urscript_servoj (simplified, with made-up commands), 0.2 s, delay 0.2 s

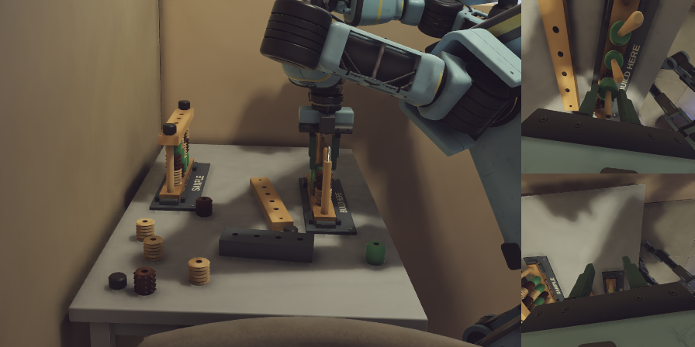R joints 139 3 -100 55 -70 93 -89, 606 -20 221, 0 1 -100, -65 -76 -1, 50. L joints -26 126 54 133 100 -72 22, 384 238 104, 0 0 -100, -76 -65 0, 34. Torso joints 366. Base. Camera -374 1301 504, 63 -71 -31, -74 -67 3
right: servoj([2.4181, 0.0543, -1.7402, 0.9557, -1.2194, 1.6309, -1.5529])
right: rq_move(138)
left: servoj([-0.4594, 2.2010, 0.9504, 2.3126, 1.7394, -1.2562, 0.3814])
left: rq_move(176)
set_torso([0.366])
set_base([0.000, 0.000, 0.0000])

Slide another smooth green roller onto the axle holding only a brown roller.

left: servoj([-0.4587, 2.2012, 0.9496, 2.3132, 1.7392, -1.2557, 0.3904])
left: rq_move(146)
